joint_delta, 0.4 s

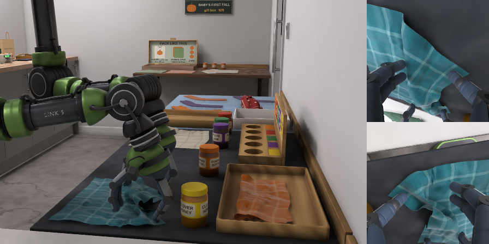R joints -13 -4 103 -5 -73 -162, 442 -129 27, -24 7 -97, -97 5 24, 70, tips 0 -44 145, 12 44 147, -12 44 147. L joints -25 -4 101 -2 -69 -145, 422 14 28, -23 -27 -94, 97 4 -25, 69, tips 0 42 145, 12 -44 147, -12 -44 147. Torso joints 682. Base. Camera 675 -931 399, -16 96 -21, 99 16 0

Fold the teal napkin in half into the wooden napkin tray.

R523508488509502478504t500496501i500500500m500500500 L573517477533502422506t500506500i500500501m500500500 B500500500
